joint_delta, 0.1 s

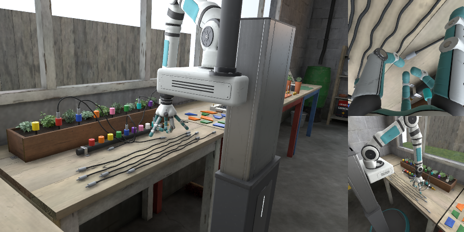R joints 23 52 121 -1 7 -8, 418 -154 35, 0 0 -100, 97 -26 0, 21, tips 0 -19 133, 111 -36 131, 11 15 133, -11 15 133, -113 -37 129. Torso joints 872. Base. Camera -383 826 455, 59 -77 -25, -78 -62 5

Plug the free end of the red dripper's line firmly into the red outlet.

R480523493495485550501t500500500i502499498m500500500r501500500l501501501 B500500500
